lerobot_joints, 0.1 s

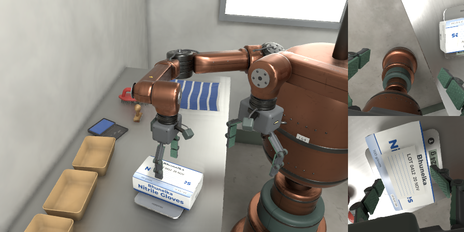R joints 83 45 -59 72 -95 100 -78, 637 -141 1027, 0 0 -100, -86 -50 0, 102. L joints 113 58 -78 113 118 -89 84, 512 91 1159, 0 0 -100, 9 -100 0, 138. Torso joints 393. Camera 1073 500 1742, -48 -67 -56, -82 57 2
{"right_j1.pos": 83.0, "right_j2.pos": 45.4, "right_j3.pos": -58.7, "right_j4.pos": 72.0, "right_j5.pos": -94.5, "right_j6.pos": 100.3, "right_j7.pos": -77.6, "right_grip.pos": 74, "left_j1.pos": 113.5, "left_j2.pos": 57.5, "left_j3.pos": -78.1, "left_j4.pos": 112.6, "left_j5.pos": 117.8, "left_j6.pos": -89.5, "left_j7.pos": 84.1, "left_grip.pos": 100, "t1.pos": 393.3}

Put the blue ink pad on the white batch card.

{"right_j1.pos": 83.4, "right_j2.pos": 50.3, "right_j3.pos": -58.0, "right_j4.pos": 71.9, "right_j5.pos": -93.6, "right_j6.pos": 102.1, "right_j7.pos": -81.3, "right_grip.pos": 94, "left_j1.pos": 113.5, "left_j2.pos": 57.5, "left_j3.pos": -78.1, "left_j4.pos": 112.6, "left_j5.pos": 117.8, "left_j6.pos": -89.5, "left_j7.pos": 84.1, "left_grip.pos": 100, "t1.pos": 393.3}
